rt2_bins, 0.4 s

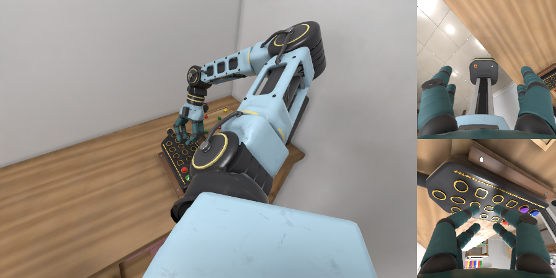R 250 -524 104, 16 43 -89, -93 37 2, 23, tips 19 -19 131, 19 19 131, -19 20 131, -19 -19 131. L 445 -37 347, 0 0 -100, 0 -100 0, 112, tips 19 66 131, 19 -66 131, -19 -66 131, -19 66 131. Base. Head -77 44. Camera 70 -82 565, 15 -70 -70, -98 -22 0

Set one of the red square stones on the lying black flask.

0 139 58 126 101 139 115 203 128 128 128 128 128 128 128 128 128 128 128 128 128 128 128 128 128 128 0 128 128 128 128 128 128 128 128 128 128 128 128 128 128 128 128 128
